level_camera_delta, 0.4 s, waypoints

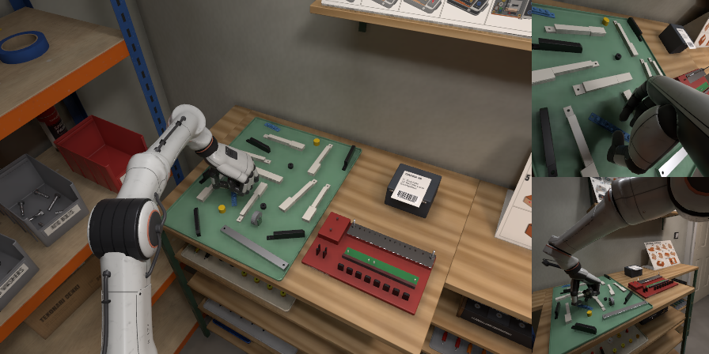R -178 896 829, -19 98 -1, 98 20 6, 10, tips 25 44 155, 25 89 157, 9 62 106, -14 57 94, -30 55 84. Base. Camera 1801, -6 71 70, 100 9 0

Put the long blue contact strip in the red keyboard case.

R500506499500500500499t500501499i500500500m500500500r500500500l500500500 B500500500
